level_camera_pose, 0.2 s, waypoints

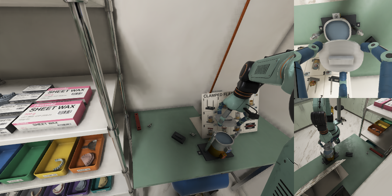R 395 417 379, -1 100 0, -89 -1 45, 85, tips 0 -54 146, 42 24 146, -43 24 146. Base. Camera 663, 0 60 80, 100 0 0
R599604345499600500411499545085t500500500i500500500m500500500 B500500500

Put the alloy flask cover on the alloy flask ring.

R602616338500600499410500543070t500520497i470486492m529482492
